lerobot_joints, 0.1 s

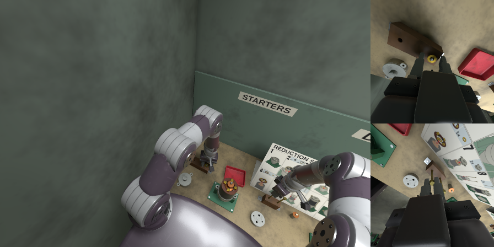R joints 9 29 52 78 0 20 -64, 427 -244 142, 1 0 -100, 82 -57 1, 12. L joints -10 55 31 82 0 12 29, 440 123 66, 0 0 -100, 33 -94 0, 40. Torso joints 906. Base. Camera 12 37 930, 57 32 -75, 48 -88 0
{"right_j1.pos": 8.6, "right_j2.pos": 29.3, "right_j3.pos": 52.0, "right_j4.pos": 78.2, "right_j5.pos": 0.1, "right_j6.pos": 20.0, "right_j7.pos": -64.1, "right_grip.pos": 13, "left_j1.pos": -9.7, "left_j2.pos": 55.0, "left_j3.pos": 31.0, "left_j4.pos": 81.5, "left_j5.pos": 0.1, "left_j6.pos": 12.4, "left_j7.pos": 29.1, "left_grip.pos": 42, "t1.pos": 906.4, "forward.pos": 0.0, "left.pos": 0.0, "turn_left.pos": 0.0}

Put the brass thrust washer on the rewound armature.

{"right_j1.pos": 8.6, "right_j2.pos": 29.3, "right_j3.pos": 52.0, "right_j4.pos": 78.2, "right_j5.pos": 0.1, "right_j6.pos": 20.0, "right_j7.pos": -64.1, "right_grip.pos": 0, "left_j1.pos": -9.8, "left_j2.pos": 56.2, "left_j3.pos": 30.8, "left_j4.pos": 80.5, "left_j5.pos": -0.1, "left_j6.pos": 12.7, "left_j7.pos": 29.4, "left_grip.pos": 42, "t1.pos": 906.5, "forward.pos": 0.1, "left.pos": 0.0, "turn_left.pos": 0.0}
